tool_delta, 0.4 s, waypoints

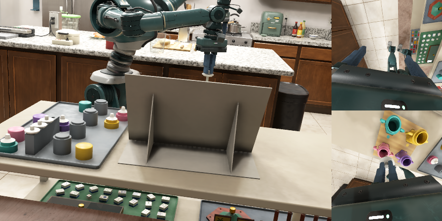R 184 265 1429, -1 100 0, -89 -1 -45, 11. L 288 184 1960, 0 100 0, -47 0 -88, 110. Base. Camera 494, 2 29 96, 100 -8 0

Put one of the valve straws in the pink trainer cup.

R502485570501500500489 L500500500 B500500500
